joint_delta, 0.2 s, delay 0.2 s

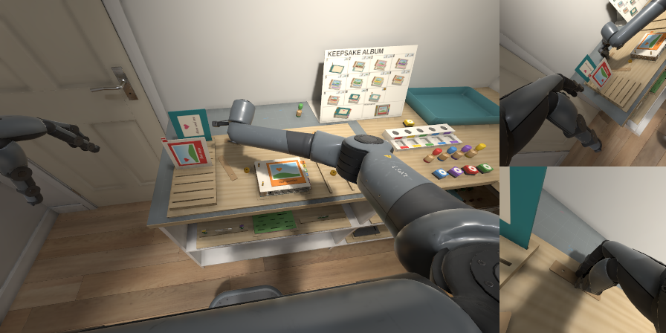R joints 62 29 -72 72 34 -62 72, 712 -46 30, 0 0 -100, 100 -8 0, 5, tips 16 34 125, 24 54 125, 6 58 125, -13 41 64. L joints 67 146 -64 136 -48 46 164, 371 294 307, 0 1 -100, -94 34 0, 96, tips 17 13 122, 29 -106 123, 6 -107 125, -18 -107 121. Torso joints 675. Base. Head -8 52. Camera 123 -10 573, 61 -9 -79, -14 -99 0

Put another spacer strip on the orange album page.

R500504502507503495498495t502516495i500494498m500493497r500500495 L500500501500500500501500t500500500i500500500m500500500r500500500 B500500500
